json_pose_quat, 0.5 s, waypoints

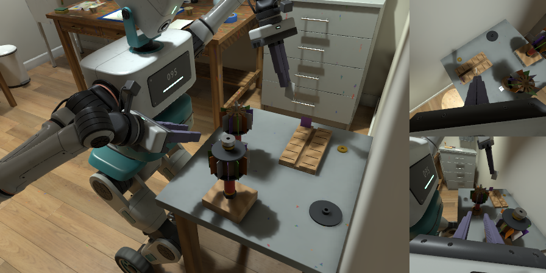R 306 -158 184, 21 81 -54, 97 -25 0, 36. L 442 142 206, 38 -18 -91, -43 -90 0, 0. Base. Camera 686 -653 652, -44 65 -61, 85 51 -7
{"right": {"position": [0.306, -0.158, 0.184], "rotation": [0.293, -0.693, -0.540, -0.378], "gripper": 0.036}, "left": {"position": [0.442, 0.142, 0.206], "rotation": [0.046, 0.952, -0.217, 0.212], "gripper": 0.000}, "base": [0.000, 0.000, 0.000]}

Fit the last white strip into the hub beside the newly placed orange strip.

{"left": {"position": [0.325, 0.061, 0.230], "rotation": [0.101, 0.865, -0.453, 0.190]}}
